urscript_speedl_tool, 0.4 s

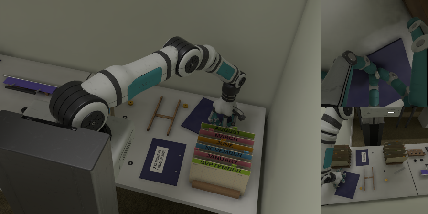R 285 1108 1038, -12 98 -14, -92 -5 38, 2, tips 0 -8 132, 89 -29 145, 6 9 135, -6 5 133, -90 -46 141. Base. Camera 1135, 2 69 72, 100 -2 0

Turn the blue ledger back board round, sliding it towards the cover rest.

speedl(in_tool([0.000, 0.000, 0.000, 0.00, 0.00, 0.00]), a=5)
rq_move(228)
set_thumb([0.000, -0.024, 0.000])
set_index([0.025, -0.008, -0.014])
set_middle([0.014, 0.016, -0.003])
set_ring([-0.011, 0.019, 0.000])
set_little([-0.025, 0.011, -0.008])
set_base([0.000, 0.000, 0.000])
